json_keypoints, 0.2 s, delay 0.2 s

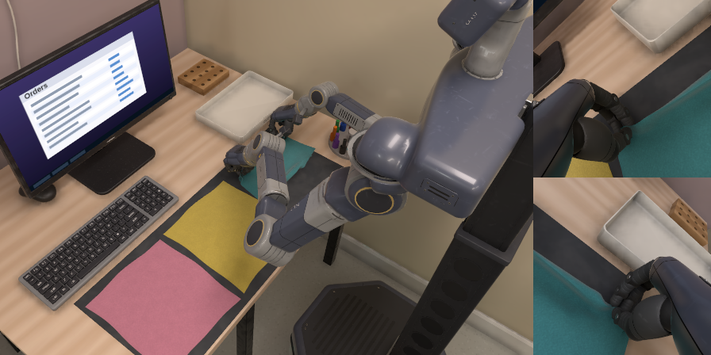R 546 -170 744, -1 6 -100, 99 13 0, 0, tips 15 44 122, 24 57 124, 6 57 124, -10 43 56, -22 42 51. L 540 21 745, -1 -6 -100, -100 7 0, 0, tips 16 -47 121, 24 -58 125, 7 -57 124, -10 -43 56, -22 -42 51. Base. Camera -96 795 1843, 39 -54 -74, -79 -62 4
{"right": {"points": [547.3, -177.6, 863.8, 536.0, -171.7, 744.0, 555.8, -169.1, 744.0], "thumb": [15.1, 43.8, 122.3], "index": [23.7, 57.0, 124.2], "middle": [6.0, 56.8, 124.3], "ring": [-10.1, 42.8, 55.8], "little": [-21.6, 41.8, 51.1]}, "left": {"points": [540.7, 28.8, 864.6, 529.9, 22.1, 744.8, 549.9, 20.7, 744.8], "thumb": [16.4, -46.7, 121.1], "index": [24.3, -58.1, 124.5], "middle": [6.8, -57.5, 123.7], "ring": [-9.9, -43.0, 56.0], "little": [-22.0, -42.0, 51.2]}, "base": [0.0, 0.0, 0.000]}

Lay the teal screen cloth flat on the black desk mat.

{"right": {"points": [547.1, -177.6, 865.1, 536.0, -171.8, 745.3, 555.8, -169.2, 745.3], "thumb": [16.1, 45.8, 121.3], "index": [22.7, 55.0, 124.2], "middle": [6.0, 54.8, 123.3], "ring": [-10.1, 41.8, 59.8], "little": [-20.6, 40.8, 54.0]}, "left": {"points": [541.6, 29.8, 866.0, 531.1, 23.1, 746.2, 551.0, 21.7, 746.2], "thumb": [16.4, -44.7, 121.1], "index": [23.3, -56.1, 123.5], "middle": [5.8, -56.5, 122.7], "ring": [-9.9, -41.0, 60.0], "little": [-21.6, -41.5, 52.0]}}
